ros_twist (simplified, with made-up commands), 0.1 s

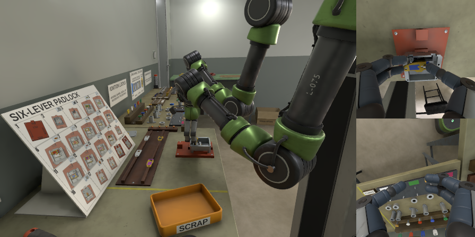R 331 -571 107, 0 0 -100, 17 98 0, 34, tips 0 -26 130, 12 25 131, -12 25 131. L 340 -142 53, 0 -3 -100, -14 -99 3, 37, tips 0 28 129, 12 -24 130, -12 -29 131. Base. Camera 330 602 372, 8 -95 -30, -100 -8 -2

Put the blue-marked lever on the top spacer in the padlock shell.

right_twist: {linear: {x: 0.000, y: 0.000, z: 0.000}, angular: {x: 0.00, y: 0.00, z: 0.00}}
right_gripper: {position: 0.034}
right_thumb: {thumb_x: 0.000, thumb_y: 0.000, thumb_z: 0.000}
right_index: {index_x: 0.000, index_y: 0.000, index_z: 0.000}
right_middle: {middle_x: 0.000, middle_y: 0.000, middle_z: 0.000}
left_twist: {linear: {x: 0.000, y: 0.000, z: 0.000}, angular: {x: 0.00, y: 0.00, z: 0.00}}
left_gripper: {position: 0.022}
left_thumb: {thumb_x: 0.000, thumb_y: 0.000, thumb_z: 0.000}
left_index: {index_x: 0.000, index_y: 0.000, index_z: 0.000}
left_middle: {middle_x: 0.000, middle_y: 0.000, middle_z: 0.000}
cmd_vel: {linear: {x: 0.000, y: 0.000}, angular: {z: 0.00}}
